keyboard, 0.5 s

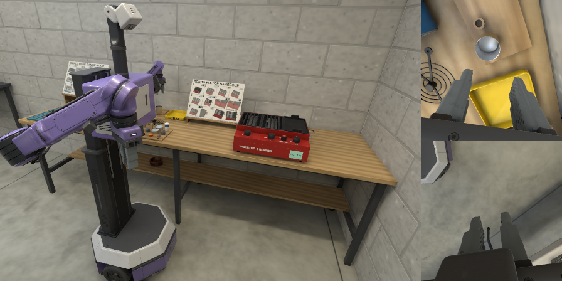R -226 367 592, 0 100 0, 67 0 -74, 24. L -407 495 1912, 1 100 -1, 72 0 69, 48. Base. Camera 682, 2 43 90, 100 -4 0

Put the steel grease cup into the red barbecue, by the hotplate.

L> f55
